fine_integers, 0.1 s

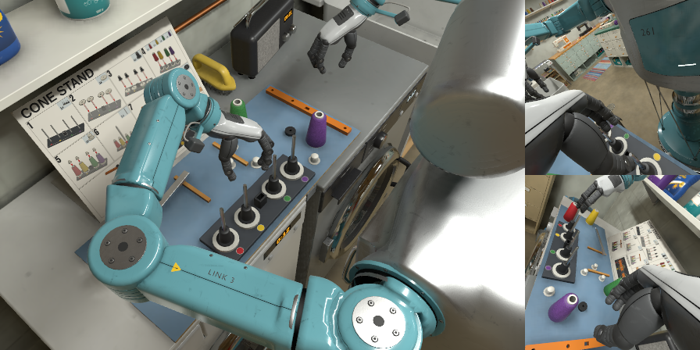R 447 -307 213, 0 0 -100, 57 82 0, 35, tips 15 22 124, 21 71 125, 4 72 125. L 413 45 198, -19 10 -98, 43 90 1, 52, tips 15 -13 125, 22 -80 126, 4 -80 125. Base. Camera 64 435 859, 38 -47 -79, -78 -62 0
44743,-30650,21317,-9406,-29972,-10,3474,1498,2200,12400,2118,7138,12543,432,7211,12529,41314,4452,19781,-6380,-28584,-896,5182,1519,-1345,12460,2160,-8026,12559,376,-8028,12509,0,0,0

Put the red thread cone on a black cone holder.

44736,-30668,21280,-9408,-29967,9,3469,1492,2200,12395,2115,7143,12540,435,7193,12524,41001,9636,19640,-4445,-29563,-609,5213,1527,-1321,12459,2157,-8038,12558,380,-8077,12503,0,0,1
